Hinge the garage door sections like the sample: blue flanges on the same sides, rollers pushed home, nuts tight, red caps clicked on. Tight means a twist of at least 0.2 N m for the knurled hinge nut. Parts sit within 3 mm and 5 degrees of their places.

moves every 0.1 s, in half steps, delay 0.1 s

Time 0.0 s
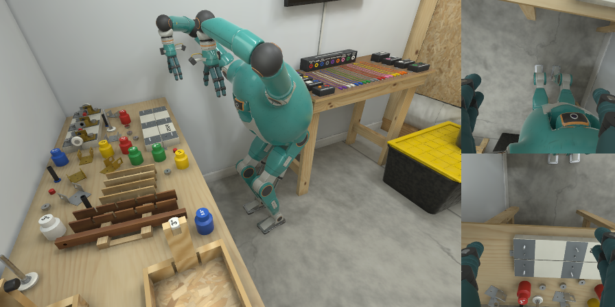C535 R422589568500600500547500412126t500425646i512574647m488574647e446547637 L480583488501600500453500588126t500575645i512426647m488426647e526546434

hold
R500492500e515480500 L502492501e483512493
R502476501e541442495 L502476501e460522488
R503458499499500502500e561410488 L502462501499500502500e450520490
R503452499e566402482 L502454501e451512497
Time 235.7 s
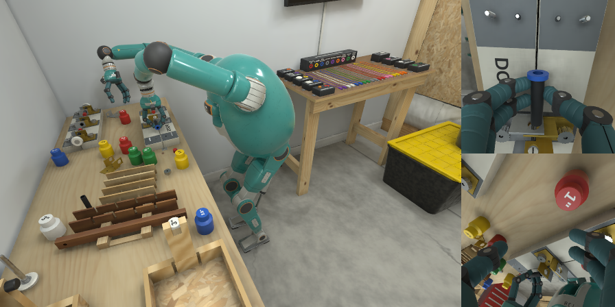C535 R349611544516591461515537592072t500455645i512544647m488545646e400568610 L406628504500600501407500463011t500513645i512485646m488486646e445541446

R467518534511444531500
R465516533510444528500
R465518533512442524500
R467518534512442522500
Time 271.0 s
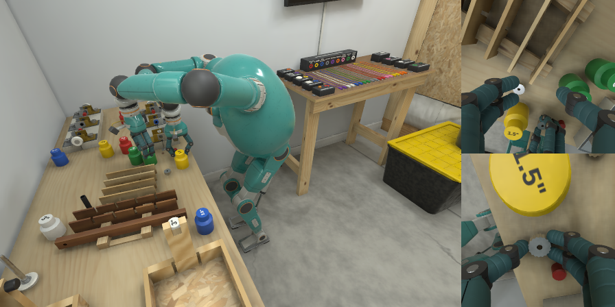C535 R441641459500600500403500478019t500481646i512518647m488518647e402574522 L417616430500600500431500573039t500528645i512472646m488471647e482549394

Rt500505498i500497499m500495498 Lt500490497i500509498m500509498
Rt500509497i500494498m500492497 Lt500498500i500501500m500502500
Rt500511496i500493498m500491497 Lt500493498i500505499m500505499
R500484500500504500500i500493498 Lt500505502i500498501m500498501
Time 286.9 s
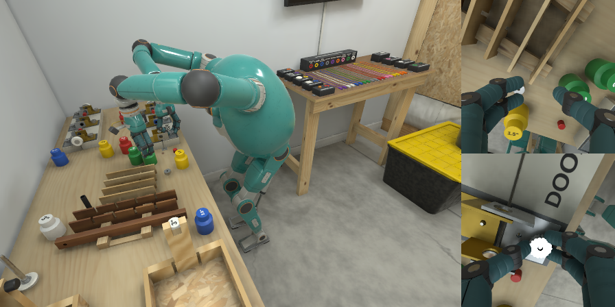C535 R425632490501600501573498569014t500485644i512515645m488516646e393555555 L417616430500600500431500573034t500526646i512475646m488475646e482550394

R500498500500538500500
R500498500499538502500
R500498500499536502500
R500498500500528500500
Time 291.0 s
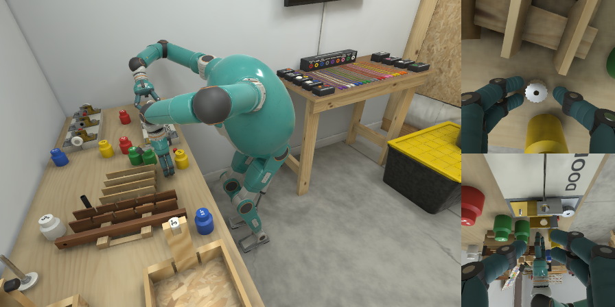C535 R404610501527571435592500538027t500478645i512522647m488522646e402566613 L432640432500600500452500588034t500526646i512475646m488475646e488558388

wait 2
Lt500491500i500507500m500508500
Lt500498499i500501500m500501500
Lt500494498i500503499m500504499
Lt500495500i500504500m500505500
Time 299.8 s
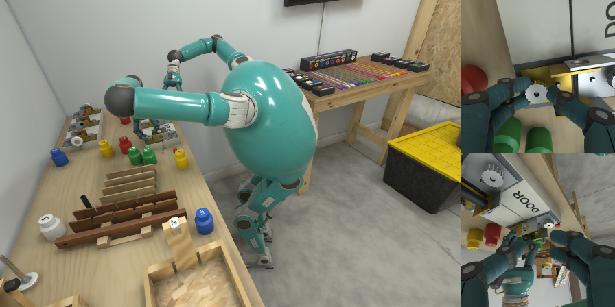C535 R423610522491571430599500487027t500478645i512522647m488522646e477566619 L403630482501600500599499516018t500519646i512484646m488484646e423561412

L478502485502458501500t500499499m500497500e504494491
L505502450499420502500i500498500e519482460
L533502457497426501500t500493498m500499500e518482462
L546504489498458499500t500489497e508490486
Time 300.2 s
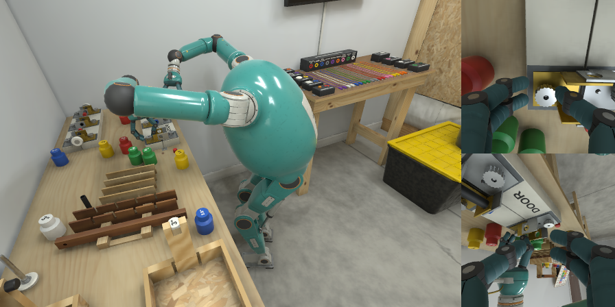C535 R423610522491571430599500487027t500478645i512522647m488522646e477566619 L402630478501600500587499549030t500528647i512481647m488481646e425559407

L529496525500510500500e498490514
L507500542500552500500t500499500
L490502546500572500500t500501501
L480500539501572498500t500502501i500511498
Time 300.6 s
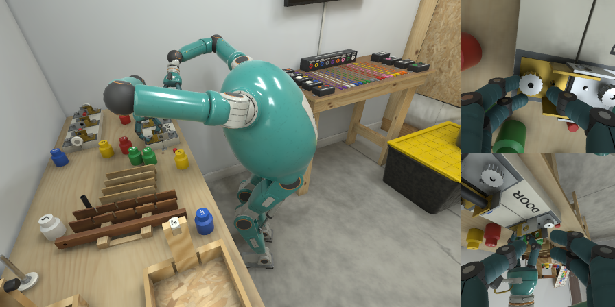C535 R423610522491571430599500487027t500478645i512522647m488522646e477566619 L405630482501600499593500537027t500519645i512473648m488477648e423559412

L466500519503542499500m500507498
L459500490500504500500i500502500m500508498
L479500457500452500500i500499500m500503499e509494467
Re502496501 L512502440500416500500m500501500e521480448
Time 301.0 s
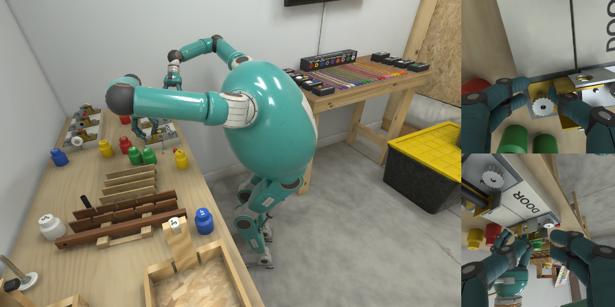C535 R423610522491571430599500487027t500478645i512522647m488522646e477566619 L399630483501600501597498526027t500525647i512482646m488481646e422560412

L537502452497424501500m500499500
L546502489498460499500t500490497
L531500526500510500500t500492498
L507502542500554500500t500498499
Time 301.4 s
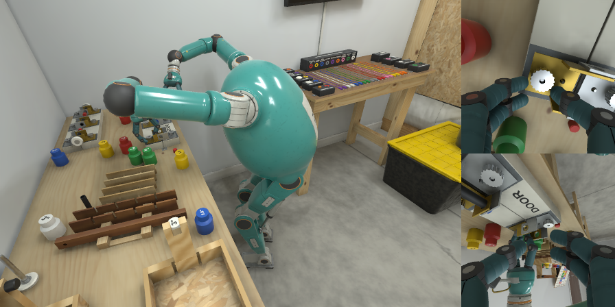C535 R423610522491571430599500487027t500478645i512522647m488522646e477565619 L406630479501600500584500554025t500520645i512475647m488481646e425558408

L490500546500574500500t500501500i500506499
L480500537501570498500t500502501i500511498m500501500
L466502519503542499500m500508499
L459502490500504500500i500502500m500508499e498504499
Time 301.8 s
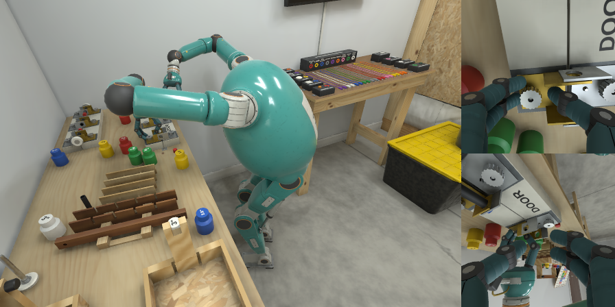C535 R423610522491571430599500487027t500478645i512522647m488522646e477565619 L403630486501600500599499514025t500520645i512481647m488477647e422561414

L479500457500452500500i500499500m500503500e510490470
L512500440500416500500e521482448
L536502454497426501500t500494498m500499500
L545502490498460499500t500490497
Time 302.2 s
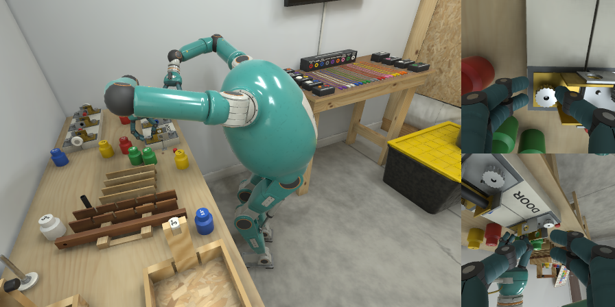C535 R423610522491571430599500487027t500478645i512522647m488522646e477565619 L403630478501600500584499554027t500525647i512481646m488481647e425558407

L529502525500510500500t500493498
L507500540500552500500t500499500
L493500544500572500500i500506499
L481500540501572498500i500511498
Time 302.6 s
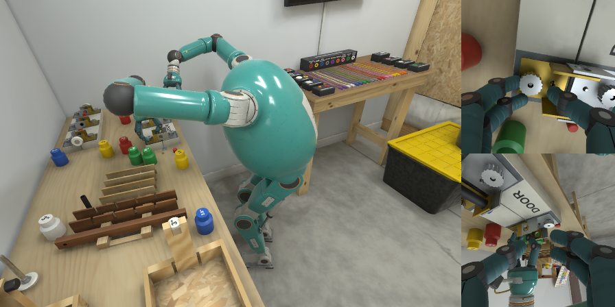C535 R423610522491571430599500487027t500478645i512522647m488522646e477565619 L406630482501600499593500537027t500519645i512473648m488477647e423559412

L466500520503544499500m500508498e491508522
L459502490500504500500i500502500m500509498
L480500455500452500500i500499500m500503499
L510498439500416500500
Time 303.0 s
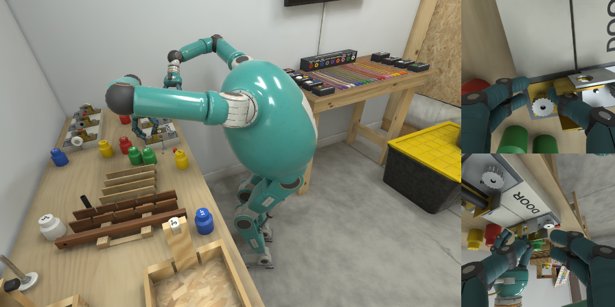C535 R423610522491571430599500487027t500478645i512522647m488522646e477566619 L399630483501600501597499526027t500525647i512482646m488482646e423560412

L536502454498424499500m500499500
L545500490499460502500t500490498
L529500525500512500500e498490514
L507500542500554500500t500498499
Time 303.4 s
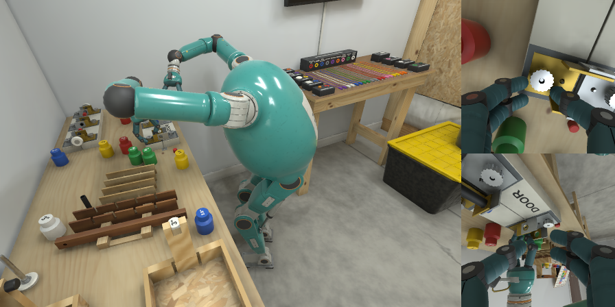C535 R423610522491571430599500487027t500478645i512522647m488522646e477566619 L406630478500600501582499557024t500520646i512478647m488481646e425558408

L491502544500572500500t500501500i500506499
L480500537500570500500i500511498
L466502520501544498500m500507499
L458502491500506500500i500502500m500508499
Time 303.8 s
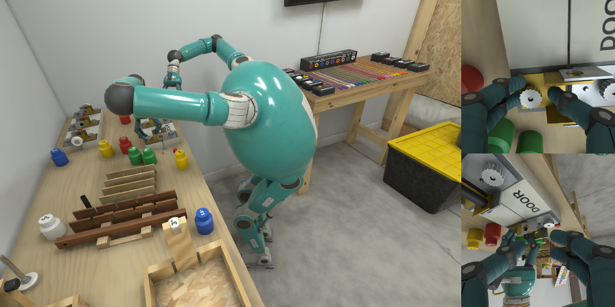C535 R423610522491571430599500487027t500478645i512522647m488522646e477566619 L402630486501600500599499512024t500520645i512481646m488478647e422561414

L479502457500452500500m500503500e509494467
L512500438500416500500i500499500m500501500e522482446
L537502452498424499500t500495499i500499500e519482460
L544502488500456500500t500490498m500499500e511484483
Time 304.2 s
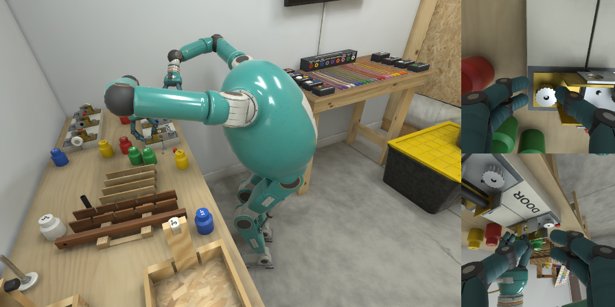C535 R423610522491571430599500487027t500478645i512522647m488522646e477565619 L403630477501600500584499554027t500525646i512481647m488481647e425558407

L532500507500480500500e504488500
Lt500498500e501494503
hold
Lt500501500i500504499
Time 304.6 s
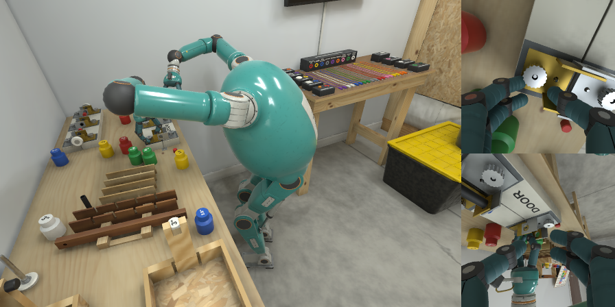C535 R423610522491571430599500487027t500478645i512522647m488522646e477565619 L407630478501600500579499561024t500519645i512477647m488480647e425557407

L500502504500506500500
L500500522500532500500i500505499
L496500537500560500500
L488500545500574500500i500510498
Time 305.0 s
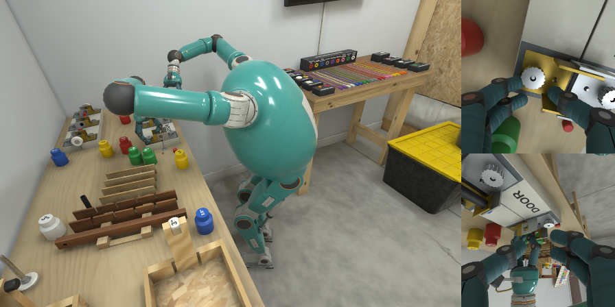C535 R423610522491571430599500487027t500478645i512522647m488522646e477565619 L406630480500600500587500549027t500520645i512472648m488480647e424558410

L480502539500572500500i500514497
L467502521503542499500i500510497m500507499
L459502490500504500500i500501499m500509498
L480500455500452500500i500497500m500503499e510490470
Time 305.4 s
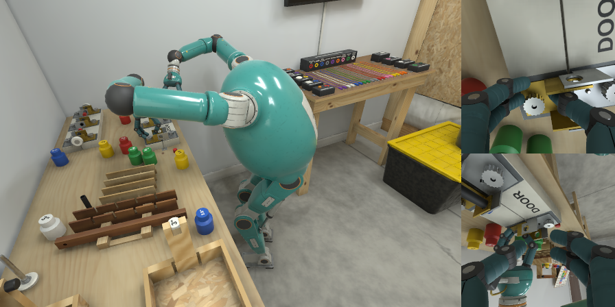C535 R423610522491571430599500487027t500478645i512522647m488522646e477566619 L401631486501600500599499513022t500520645i512485645m488479647e422561414

L512500440500416500500i500496501m500501500
L534502454497424501500i500497501
L543502490500460500500t500491498
L531500526500510500500
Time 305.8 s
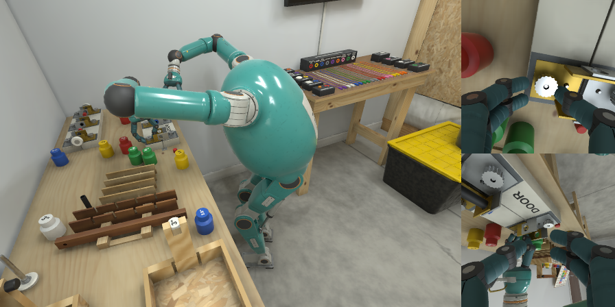C535 R423610522491571430599500487027t500478645i512522647m488522646e477565619 L405631478501600501582499558024t500522646i512481646m488481647e425558407

L507500540500552500500t500498500
L492500546500574500500t500501500i500506499e483510541
L480500539500572500500t500501500i500511498e485512537
L467500521501544498500i500508498m500507498e490510524
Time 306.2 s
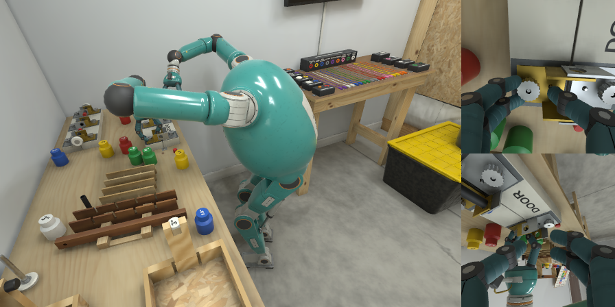C535 R423610522491571430599500487027t500478645i512522647m488522646e477565619 L404630484500600500597500524028t500520645i512478647m488473648e422560414

L459502490501504498500i500502500m500508498
L479500457500452500500m500503499
L512502438500416500500m500501500
L536502454497426501500t500495499i500499500m500499500
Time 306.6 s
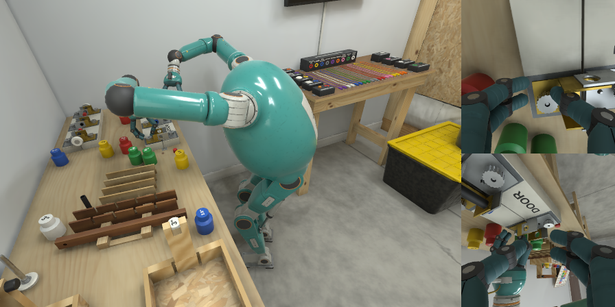C535 R423610522491571430599500487027t500478645i512522647m488522646e477566619 L401630480501600501590498543030t500528647i512481647m488481646e424560409

L543502490497460501500t500490498e511482485
L531500526500512500500e498490516
L509500541500552500500t500498500e489502532
L493500544501572498500t500501500
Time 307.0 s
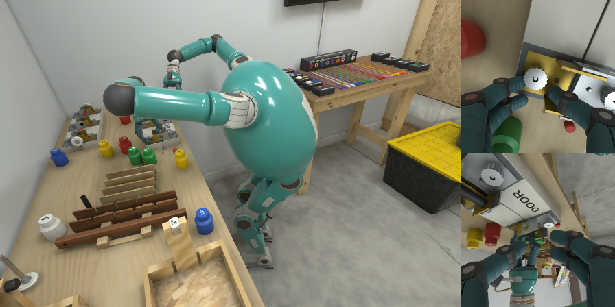C535 R423610522491571430599500487027t500478645i512522647m488522646e477566619 L406630480500600500587500549026t500519645i512472648m488480646e424558410

L480500539501572498500i500512497
L464500524502544501500i500511497m500506499
L458502491500504500500i500503499m500508498
L481502457500452500500i500499500m500503499
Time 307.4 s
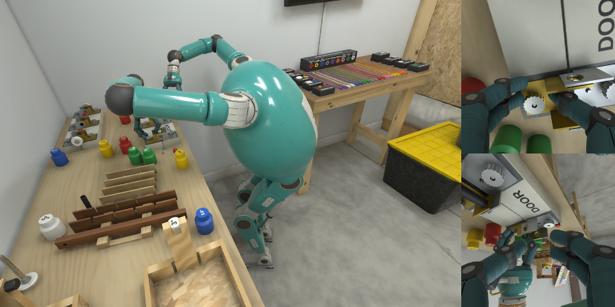C535 R423610522491571430599500487027t500478645i512522647m488522646e477566619 L401631486501600500599499513023t500521645i512482646m488479647e422561414

L512500438500416500500i500498501m500501500e522482446
L536502454498426499500t500495499
L545500490500462500500t500491498
L531500524500512500500t500494499
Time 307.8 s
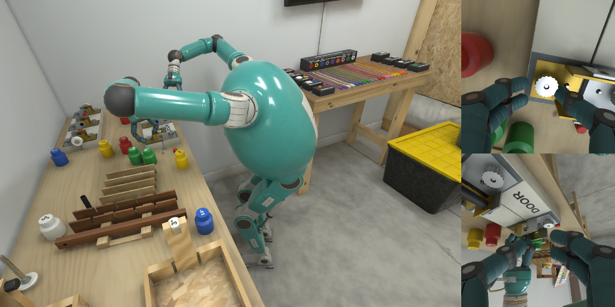C535 R423610522491571430599500487027t500478645i512522647m488522646e477566619 L404631477501600501582499557025t500523646i512481646m488481646e425558407

L507500540500552500500t500499500
L490502546500572500500
L484500539500566500500i500512497
L487498516502506501500i500510497e495500511
